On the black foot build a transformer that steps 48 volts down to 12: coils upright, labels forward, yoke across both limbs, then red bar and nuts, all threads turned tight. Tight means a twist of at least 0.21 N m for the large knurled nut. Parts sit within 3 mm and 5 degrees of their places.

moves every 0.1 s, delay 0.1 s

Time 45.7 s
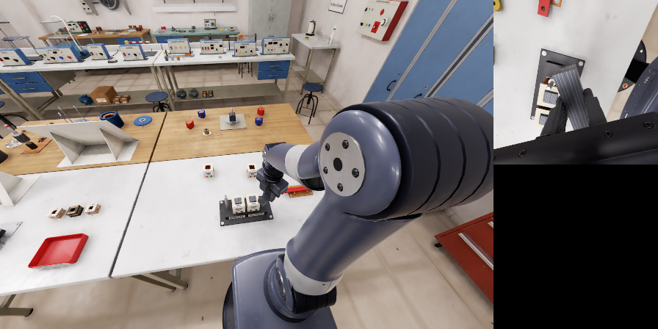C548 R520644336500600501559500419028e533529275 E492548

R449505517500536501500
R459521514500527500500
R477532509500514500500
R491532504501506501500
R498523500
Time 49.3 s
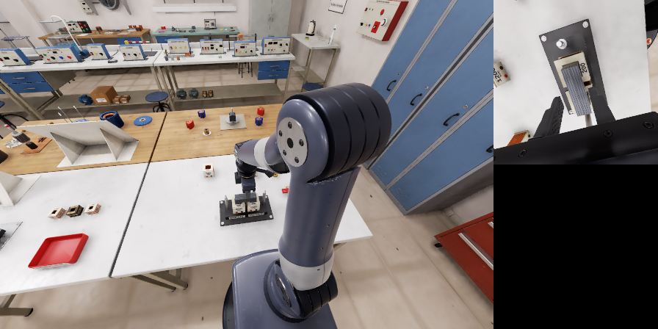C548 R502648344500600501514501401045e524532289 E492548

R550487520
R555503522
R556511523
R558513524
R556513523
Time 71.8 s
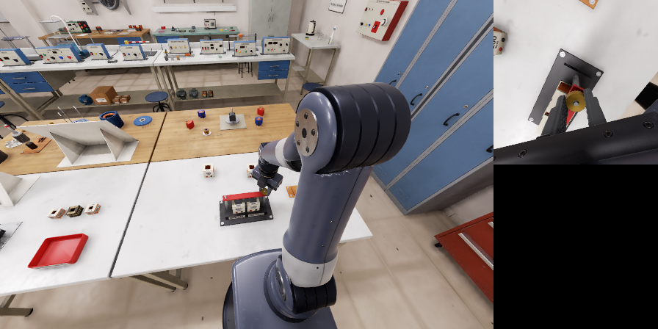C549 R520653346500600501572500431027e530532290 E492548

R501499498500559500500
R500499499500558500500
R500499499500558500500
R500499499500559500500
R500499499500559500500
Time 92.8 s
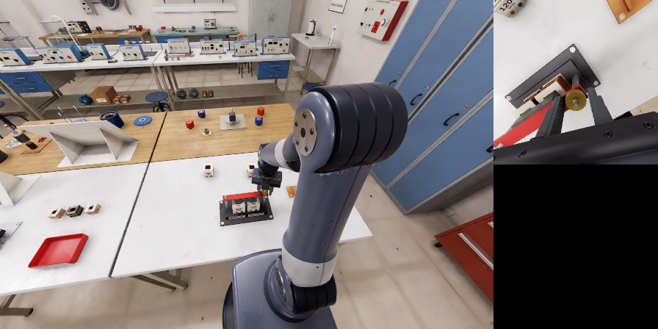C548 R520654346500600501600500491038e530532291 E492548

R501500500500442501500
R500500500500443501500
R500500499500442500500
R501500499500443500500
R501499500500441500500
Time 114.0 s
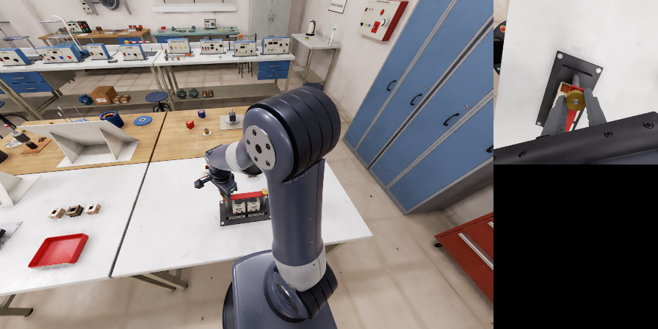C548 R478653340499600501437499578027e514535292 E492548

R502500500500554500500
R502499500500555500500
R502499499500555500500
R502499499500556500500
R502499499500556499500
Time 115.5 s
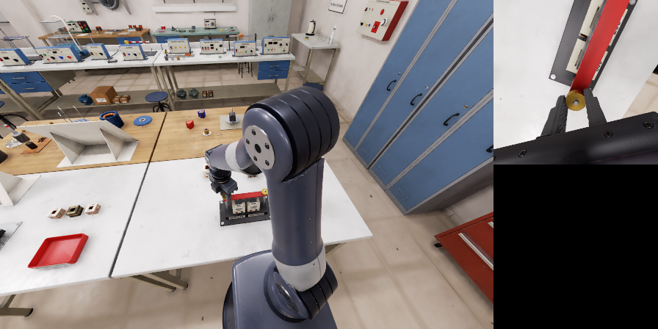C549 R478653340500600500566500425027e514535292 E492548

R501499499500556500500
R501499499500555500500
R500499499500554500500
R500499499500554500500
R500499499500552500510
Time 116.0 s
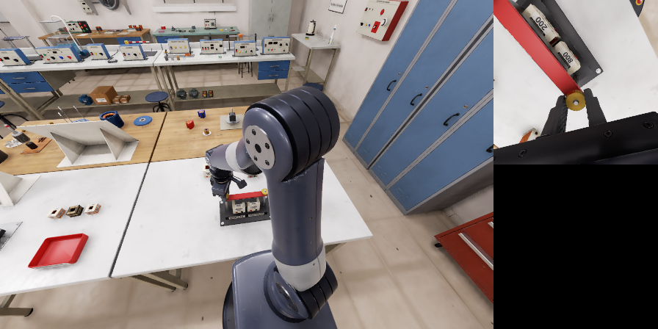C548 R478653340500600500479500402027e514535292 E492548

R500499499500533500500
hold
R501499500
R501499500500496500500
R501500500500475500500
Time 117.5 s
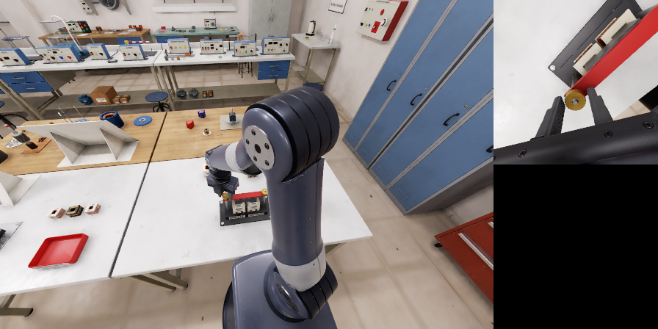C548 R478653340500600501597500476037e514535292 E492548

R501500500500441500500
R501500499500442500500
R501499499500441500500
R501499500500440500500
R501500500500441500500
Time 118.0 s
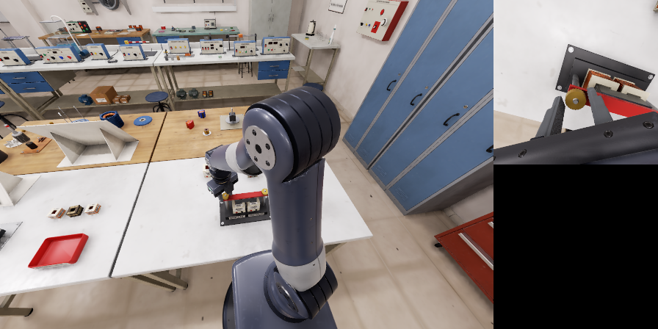C548 R478653340500600501565500576037e514535292 E492548

R501500500500442500500
R501499500500441500500
R501499500500441500500
R501499500500441500500
R501500499500440500500
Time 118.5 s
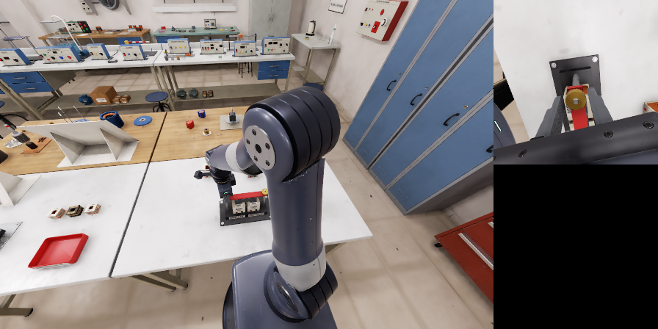C548 R478653340500600501460499592037e514535292 E492548

R500500499500441500500
R500500499500442500500
R501499500500445500500
R501499500500467500500
R501499500500489500500
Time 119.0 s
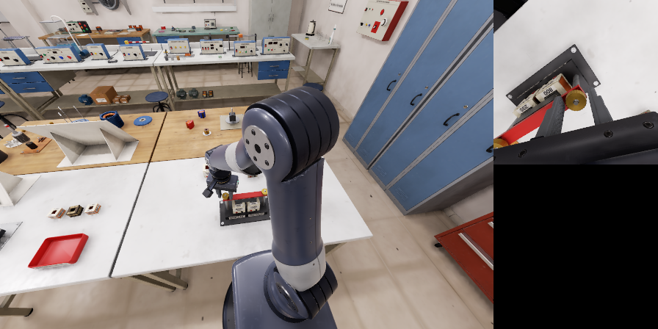C548 R478653340500600501401500511037e514535292 E492548

R501500499500498500500
hold
R501500500500500500463
R501499500
hold
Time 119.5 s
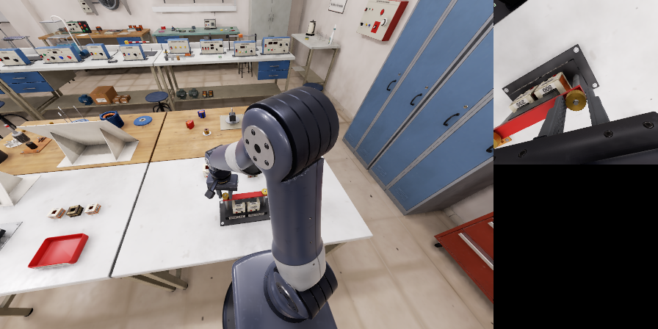C548 R478653340500600500400500507028e514535292 E492548

hold
R501499500500504500500
R501499500500525500500
R501499500500547500500
R501499500500556500500
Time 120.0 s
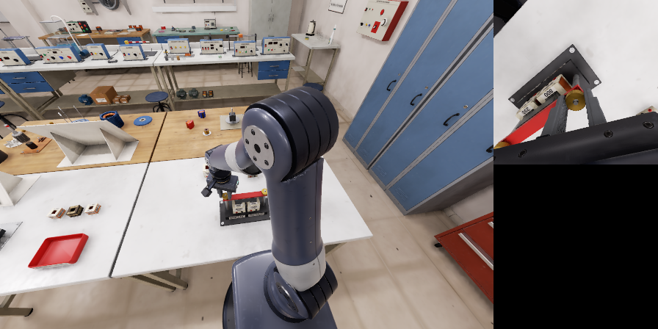C548 R478653340500600500405500532027e514535292 E492548

R501499500501559500500
R502499500501559500500
R502499500500559500500
R502499500500559500500
R502499500501559500500
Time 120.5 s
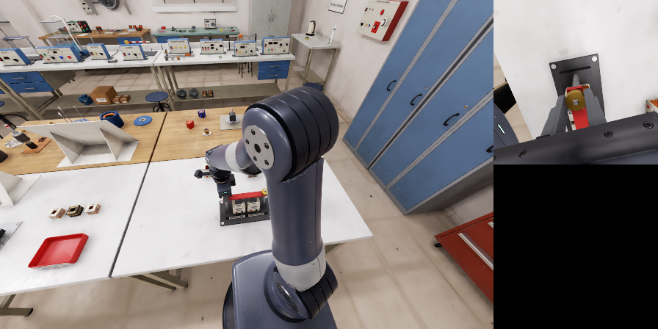C548 R478653340500600500486500599027e514535292 E492548

R502499499500560500500
R502499499500558500500
R502499499500560499500
R502499499500559500500
R502499499500558500500
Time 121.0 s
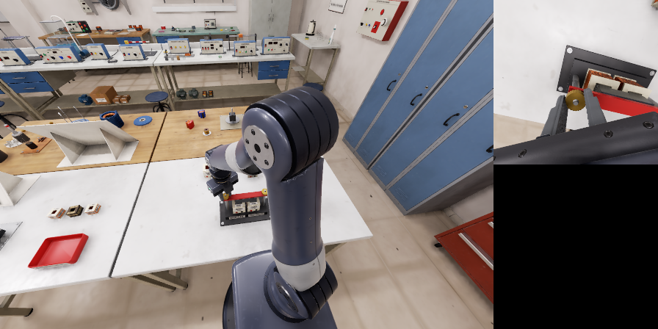C548 R478653340500600500583500555027e514535292 E492548

R502499499500558499500
R501499499500559499500
R501499499500559500500
R501499499500560500500
R501499499500558500500
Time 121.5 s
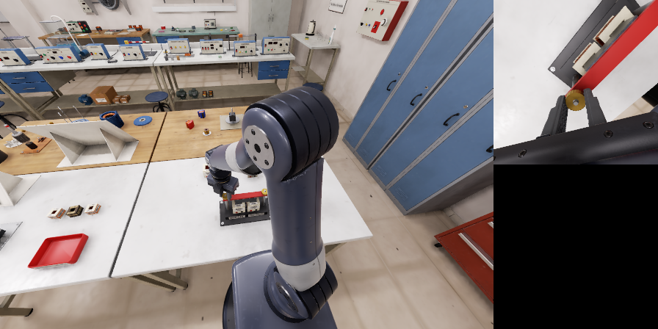C548 R478653340500600500586501449027e514535292 E492548

R501499499500558500500
R501499499500559500500
R501499499500559500500
R501499499500560500500
R501499499500559500500
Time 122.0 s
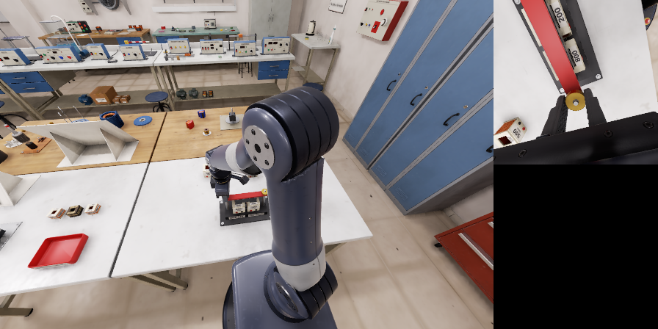C548 R478653340499600501493500400027e514535292 E492548

R501499499500554500510
R501499500500535500500
R501499500500513500500
hold
R501500499500496500500
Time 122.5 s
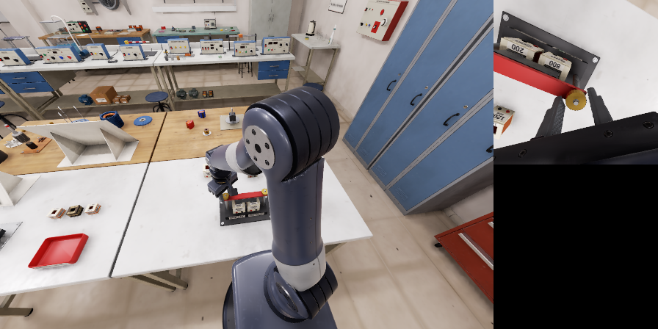C548 R478653340499600501435500424037e514535292 E492548

R501500499500475500500
R501500500500453500500
R501499500500443500500
R501499500500440500500
R501499500500442500500
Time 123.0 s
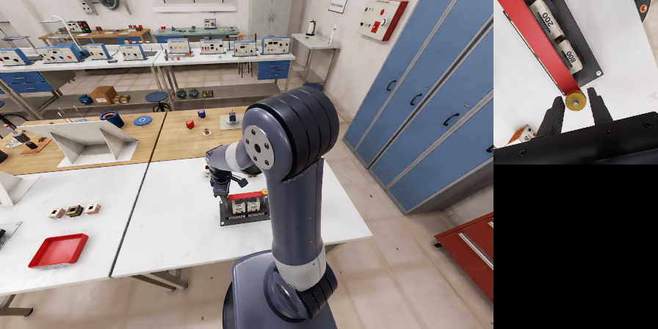C548 R478653340500600501499501400037e514535292 E492548

R501500500500441500500
R501500499500441500500
R501500499499441500500
R500499500499441500500
R501499500500441500500
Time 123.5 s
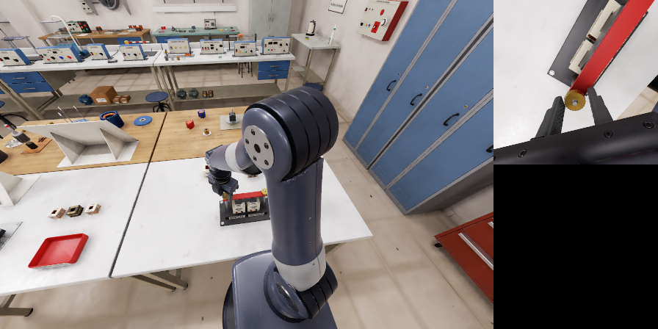C548 R478653340500600500590500456037e514535292 E492548

R501500499500441500500
R501500499500441500500
R501499500500441500500
R501499500500441500500
R501500500499441500500
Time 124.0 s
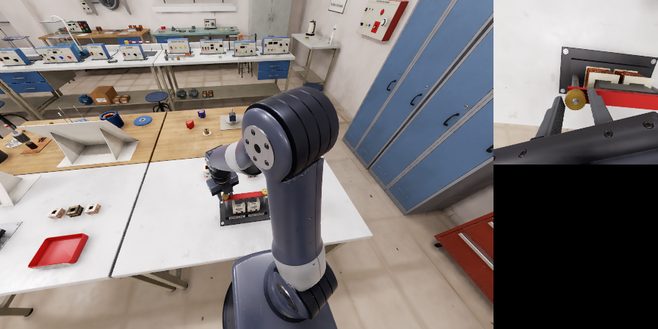C548 R478653340500600501579499561037e514535292 E492548

R501500500499441500500
R501499500500441500500
R501499499500440500500
R501500499500442500500
R501500500500442501500
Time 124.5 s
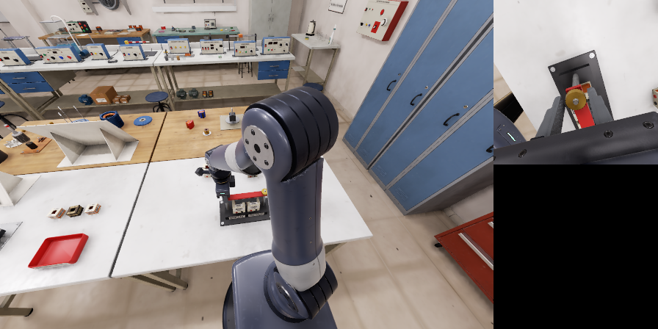C548 R478653340500600501480499598037e514535292 E492548

R501499500500441501500
R501499500500440500500
R501500499500441500500
R500500500500445500500
R501499500500466500500
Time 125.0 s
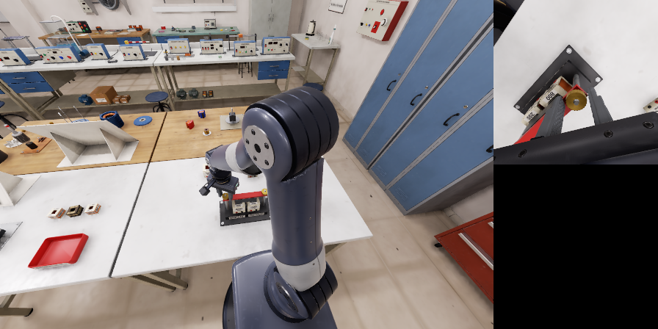C548 R478653340500600500403500525037e514535292 E492548

hold
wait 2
R501500500500500500500
R501500500500500500463
hold
R500499499
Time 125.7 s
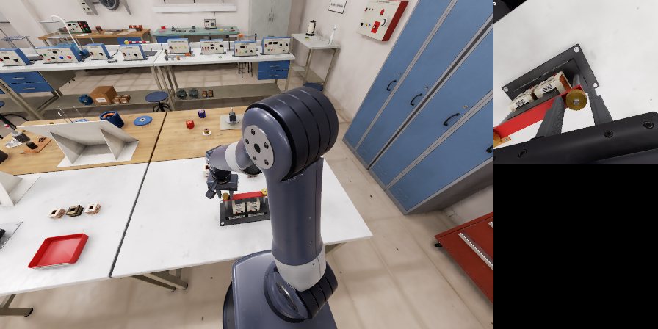C548 R478653340500600500400500506037e514535292 E492548

hold
hold
hold
R501499499500504500500
R501499499500525500500
R501499499500547500500
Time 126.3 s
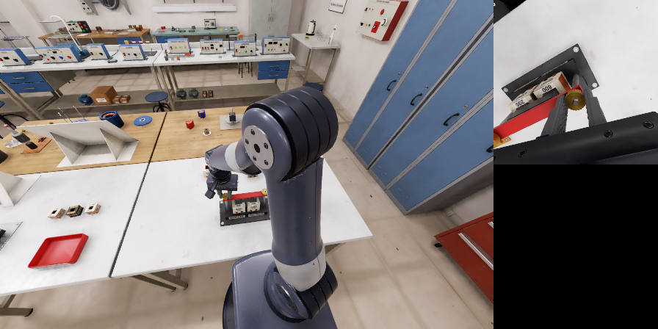C548 R478653340500600501400500508027e514535292 E492548

R501499499500556500500
R501499499500558500500
R501499499500558500500
R501499499500560500500
R501499499500559500500
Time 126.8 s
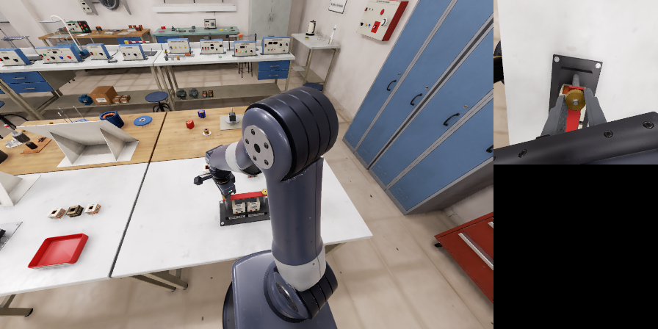C548 R478653340500600500454499589027e514535292 E492548

R501499500500559500500
R501499500500559499500
R501499500500559499500
R501499500501559500500
R501499500501559500500
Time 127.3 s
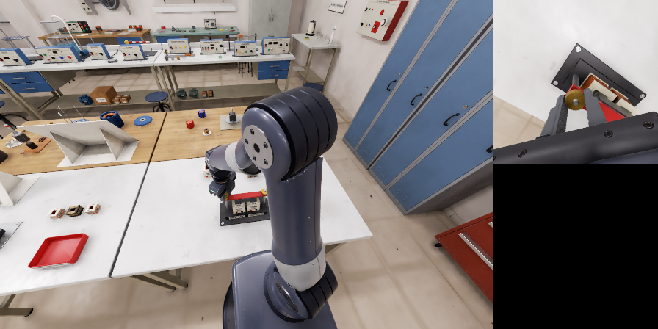C548 R478653340500600500550500586027e514535292 E492548

R501499500500559500500
R501499500500559500500
R501499500500559499500
R501499500500560499500
R501499500500559500500
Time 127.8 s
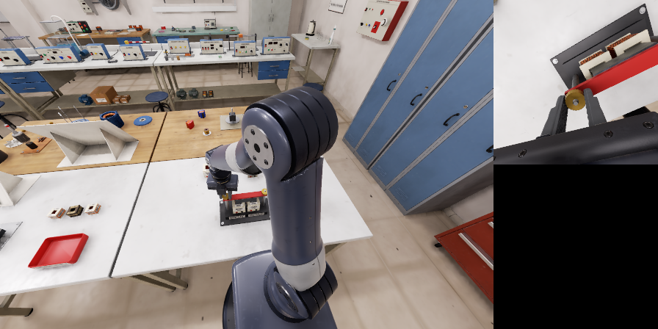C548 R478654340500600500598500482027e514535292 E492548

R501499500500559500500
R501500500500558499500
R501500500500559499500
R502500500500559500500
R502500500500560500500
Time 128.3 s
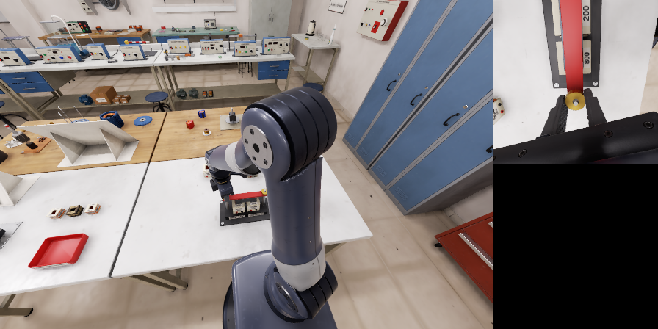C548 R478654340500600500528500404027e513535292 E492548

R502500500500559500500
R502500499500555499510
R501499499500534499500
R501499500500512500500
hold
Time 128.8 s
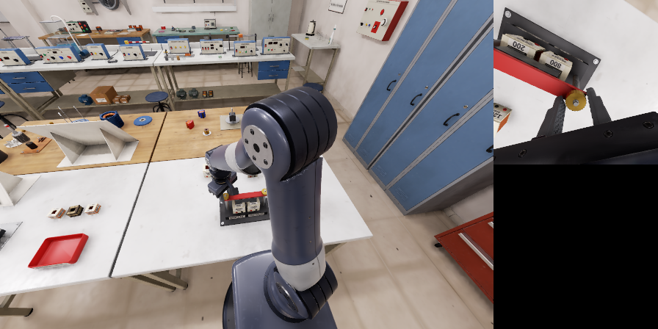C548 R478654340500600500437500423037e513535292 E492548

R501500499500496500500
R501500499500475500500
R501500500500453500500
R501499500500443500500
R501499499500440501500
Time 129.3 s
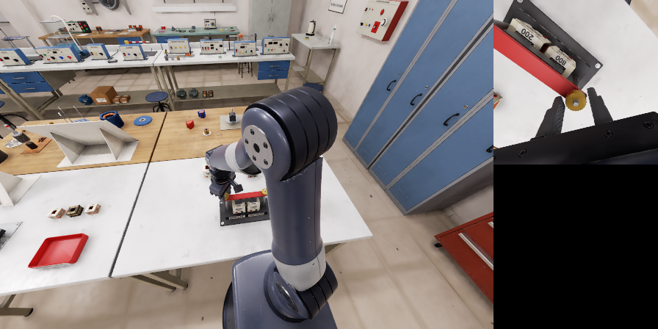C548 R478654340500600500466500406037e513535292 E492548

R501500499500441501500
R501500500500440500500
R500499500500442500500
R500499500500441500500
R501499500500441500500
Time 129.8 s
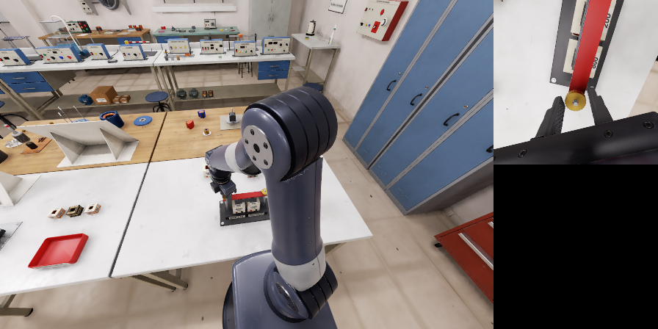C548 R478654340500600501570500429037e514535292 E492548

R501500500500441500500
R501500500499440500500
R501500499499442500500
R501499499500441500500
R501499499500440500500
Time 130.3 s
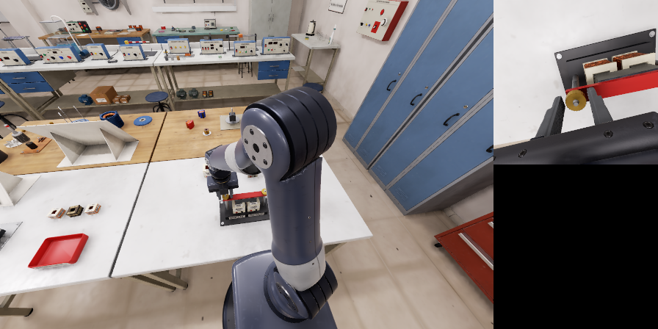C548 R478654340500600500595500531037e513535292 E492548

R501499500500441500500
R501500500500442500500
R501500500500442500500
R501500500500441500500
R501499500500442500500
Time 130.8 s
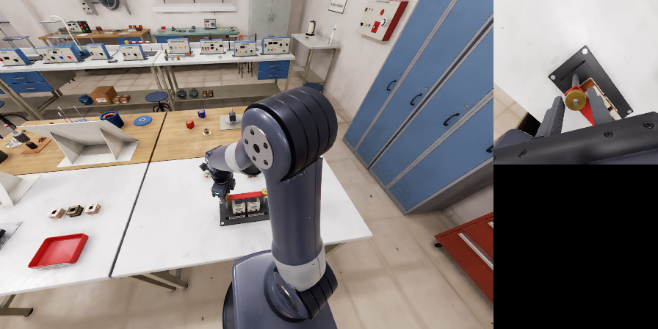C548 R478654340500600501513499599037e513535292 E492548

R501499499499442500500
R501499499499440500500
R501500500500440500500
R501500500500441501500
R501500499500446501500
